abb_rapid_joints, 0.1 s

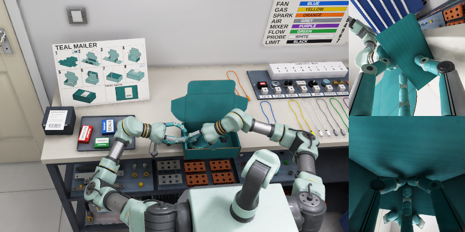R joints 73 29 -77 101 -111 62 79, 510 48 838, 11 70 -70, -89 38 25, 8, tips 0 -9 145, 7 5 145, -16 9 149. L joints 45 37 -34 93 -92 85 97, 511 89 881, 0 -94 -34, 1 34 -94, 38, tips 0 26 148, 18 -20 147, -19 -20 147. Torso joints 246. Base. Camera -382 265 1977, 68 -10 -73, -10 -99 4
T_ROB_R: MoveAbsJ [72.7,28.8,-77.1,101.3,-110.7,61.9,79.2], vmax, fine, tool0;
T_ROB_R: g_MoveTo 8.4;
T_ROB_R: Set_thumb [0.0,-9.5,145.4];
T_ROB_R: Set_index [7.1,5.4,145.2];
T_ROB_R: Set_middle [-15.6,9.5,148.7];
T_ROB_L: MoveAbsJ [44.8,37.3,-33.9,92.7,-91.8,85.0,96.9], vmax, fine, tool0;
T_ROB_L: g_MoveTo 38.1;
T_ROB_L: Set_thumb [0.0,26.2,147.9];
T_ROB_L: Set_index [18.5,-20.4,147.5];
T_ROB_L: Set_middle [-18.5,-20.2,147.3];
Set_torso [246.1];
Set_base [0.0,0.0,0.0];

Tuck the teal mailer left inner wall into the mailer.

T_ROB_R: MoveAbsJ [72.9,27.8,-77.9,100.7,-111.2,62.3,79.5], vmax, fine, tool0;
T_ROB_R: g_MoveTo 26.8;
T_ROB_R: Set_thumb [0.0,-18.5,147.4];
T_ROB_R: Set_index [18.1,7.8,147.2];
T_ROB_R: Set_middle [-30.6,18.5,151.7];
T_ROB_L: MoveAbsJ [45.3,36.8,-35.3,92.4,-93.1,85.3,97.5], vmax, fine, tool0;
T_ROB_L: g_MoveTo 22.3;
T_ROB_L: Set_thumb [0.0,25.2,145.9];
T_ROB_L: Set_index [24.0,-1.9,145.4];
T_ROB_L: Set_middle [-21.0,-4.2,144.8];
Set_base [0.0,-0.1,0.0];
